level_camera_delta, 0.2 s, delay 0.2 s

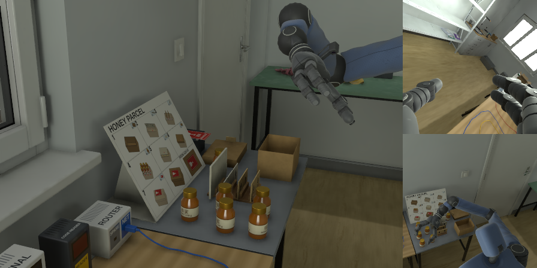R 293 271 974, 20 39 -90, -72 -56 -40, 91, tips 0 -63 177, 15 51 178, -15 51 178. Base. Camera 661, 1 33 94, 100 -2 0

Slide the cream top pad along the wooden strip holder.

R460527530499492533468t500516500i500481500m500481500 B500500500
